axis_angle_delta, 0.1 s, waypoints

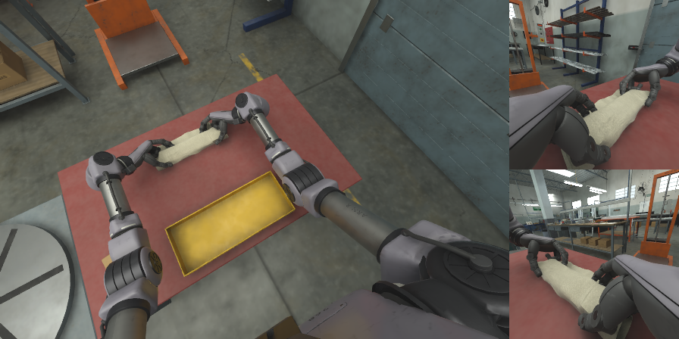R 650 -72 20, -19 63 -75, 91 41 11, 52, tips 16 13 124, 24 84 126, 5 76 125, -11 40 64, -27 38 57. L 650 99 19, -20 -63 -75, -90 42 -11, 53, tips 16 -11 124, 24 -83 125, 5 -75 126, -11 -40 65, -27 -38 58. Base. Camera 209 -27 711, 32 -17 -93, -48 -88 0

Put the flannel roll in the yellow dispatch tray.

right position: 0.0 -0.1 0.1; rotation: -0.88 0.39 0.26 0.6; gripper: 3.7; thumb: 0.0 2.2 -0.4; index: -0.1 -1.0 -0.1; middle: 0.0 -1.2 -0.4; ring: 0.0 0.0 -0.3; little: 0.0 0.0 -0.2
left position: 0.0 0.0 0.0; rotation: 0.08 -0.14 -0.99 1.0; gripper: 3.8; thumb: 0.0 -2.4 -0.4; index: -0.1 1.1 -0.1; middle: 0.0 1.1 -0.4; ring: 0.0 0.0 -0.3; little: 0.0 0.0 -0.2
base: 0.0 0.1 0.0
